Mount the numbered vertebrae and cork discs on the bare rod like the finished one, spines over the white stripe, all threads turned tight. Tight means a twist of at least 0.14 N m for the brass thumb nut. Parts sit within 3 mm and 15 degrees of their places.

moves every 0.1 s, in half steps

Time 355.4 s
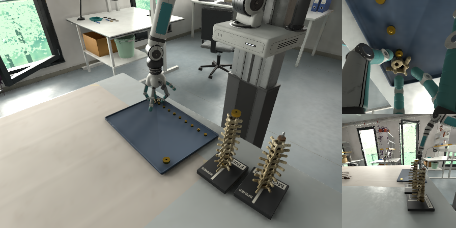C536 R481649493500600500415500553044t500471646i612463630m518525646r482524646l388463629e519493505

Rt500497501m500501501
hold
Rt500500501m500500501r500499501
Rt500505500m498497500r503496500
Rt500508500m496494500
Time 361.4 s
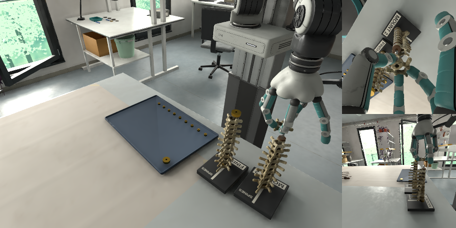C536 R569586359500600499414500450028t500479646i589471645m513519646r487518646l411471645e581490456

R503504503
R508516504
R511522504500496500500
R505516503500490500500
R503508503500484500500
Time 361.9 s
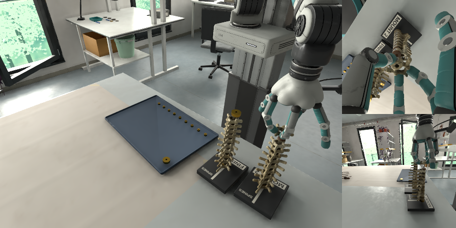C536 R570591359500600500416500445028t500479646i589471645m513519646r487518646l411471645e581492454

R501504502500474500500
R501502502500468500500
R503502503500466500500m495493496r505493496
R504504502500468500500t500510495m494492496r506492495
R503506500500470500500
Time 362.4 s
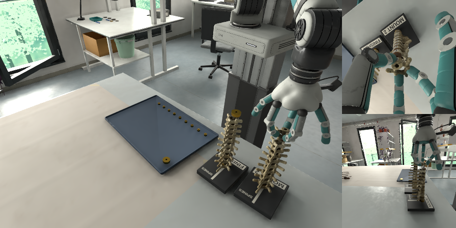C536 R570592358500600500435500424027t500479646i589471645m513518646r487517646l411471645e581493454

R501502502500478500500t500511494m493492495r506491494
Rt500512494m493491495
R501496504498498501500r507491495
Rr507491495
Rm493491494
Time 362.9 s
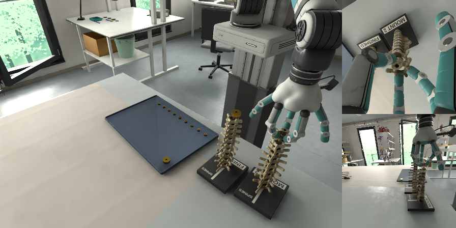C536 R571592358500600500441500419027t500479645i589471645m512518646r487517646l411471645e581493454

R500506503
R500518503t500508496m496494496r505494496
R500518503m496494497
hold
R501500504t500509496
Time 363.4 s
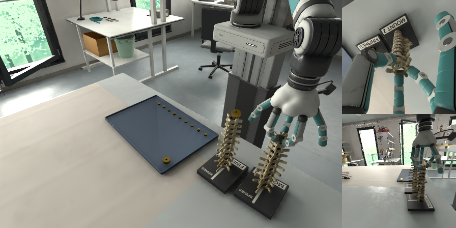C536 R570596358500600500441500419027t500478646i589471645m513518646r487517646l411471645e581494453

hold
Rm495493496
Rr505493496
hold
R501498504
hold
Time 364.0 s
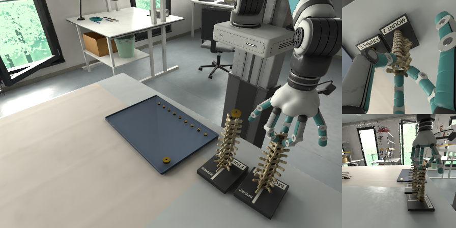C536 R570596358500600500441500419027t500479646i589471645m513518646r487518646l411471645e581494453

hold
Rt500506497m497496498r503496498
Rt500501500m499499500r501499500
Rt500499500m500501500r500501500
Rm500501500r500501500
Rt500499499m501501499r499501499
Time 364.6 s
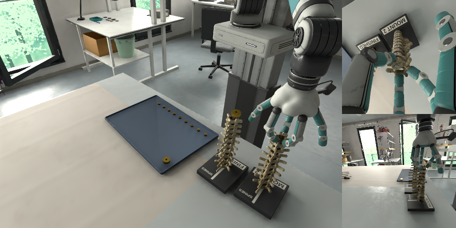C536 R570596358500600500441500419030t500477646i589471645m514520646r487519646l411471645e581494453

Rt500499500
Rt500496500m503503500r497503500
Rt500491501i511497494m505506501r495507501l489497494
Rt500489501i513496492m507509501r493509501l487496492
Ri517495490m505507501l487496492
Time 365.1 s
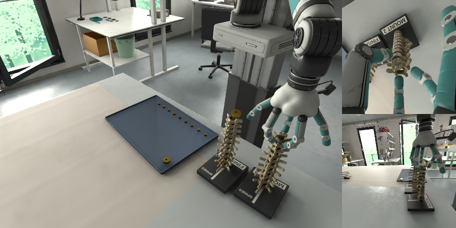C536 R570596358500600500441500419048t500468647i598468640m519526646r481526646l402468640e581494453

Rt500495500i513496491l488496491
Ri511497492l491497493
Ri506498495l493498495
Ri504499497r500501500l496499497
Ri504499496l497499498
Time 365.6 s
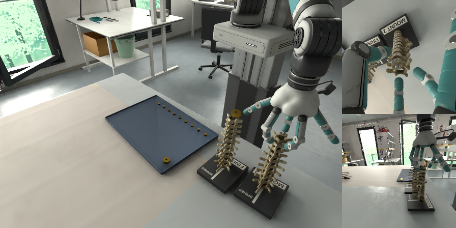C536 R570596358500600500441500419055t500464646i610464632m521529647r479529647l390464632e581494453

Rl497499497
hold
hold
R501476504t500503500m498497500r502497500
R497456505500498500500t500501500m499499500r500499500
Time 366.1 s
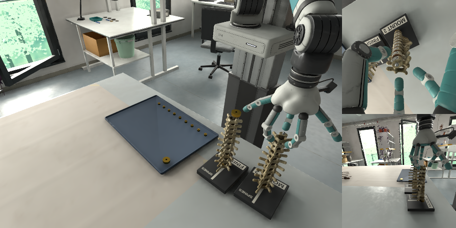C536 R570594358500600500441500419055t500465646i613464629m521529647r479529647l388464629e581493453

R488444510500486500500t500507498i498500502m496494498r504494498l500500501
R476446515500474500500t500501500i500499500m499499500r501499500l499500500
R459464519500456500500t500501500m499498500r501499500
R443488525500442500500t500507498i497501503m496494498r504495498l503501503
R438498529500436500500t500500501i500501500m500499500r500500501l501500500
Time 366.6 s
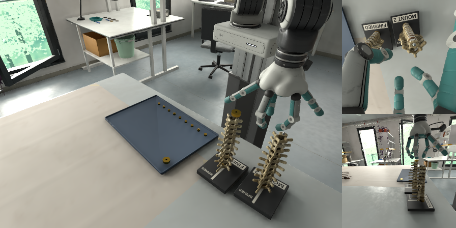C536 R562584362500600500469500405046t500469646i612463630m518525646r482525646l387464629e578488458

R438498529500434500500t500502499m499498499r501498499l501500500
R438498529500434500500t500497501m502503501r499502501l499499499
R438498529501434502500t500499501i504499496l498499498
R438504529501432502500i502499498m501502501r499501501
R438510529500432500500
